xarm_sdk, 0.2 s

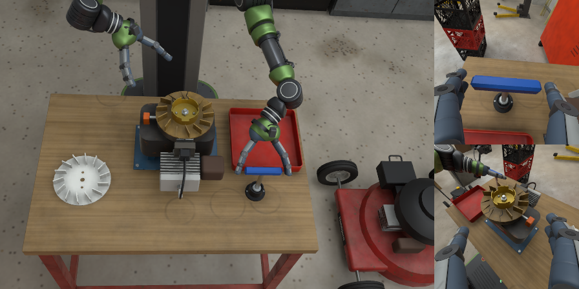R 386 -63 276, 55 57 -61, 72 -69 0, 126, tips 0 -75 146, 12 74 147, -12 74 147. L 635 276 143, 82 0 -57, 1 -100 0, 126, tips 0 75 145, 12 -74 147, -12 -74 147. Base. Camera 1284 -2 1319, -53 10 -84, 3 99 10
right.set_servo_cartesian([386.0, -63.4, 275.9, 179.7, -52.1, 46.3])
right.set_gripper_position(850)
right.move_thumb(0.0, -74.9, 145.6)
right.move_index(11.5, 73.6, 146.7)
right.move_middle(-11.5, 73.6, 146.7)
left.set_servo_cartesian([635.5, 276.2, 143.1, 179.9, -55.0, 0.5])
left.set_gripper_position(850)
left.move_thumb(0.0, 75.2, 145.4)
left.move_index(11.5, -74.1, 146.5)
left.move_middle(-11.5, -74.1, 146.5)
base.move(0.0, 0.0, 0.0)

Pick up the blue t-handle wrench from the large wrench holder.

right.set_servo_cartesian([386.1, -63.5, 275.9, 179.7, -52.1, 46.3])
left.set_servo_cartesian([635.7, 275.7, 142.6, 179.9, -55.0, 0.5])
left.move_thumb(0.0, 70.7, 145.4)
left.move_index(11.5, -69.6, 146.5)
left.move_middle(-11.5, -69.6, 146.5)
base.move(-0.1, -0.1, 0.0)
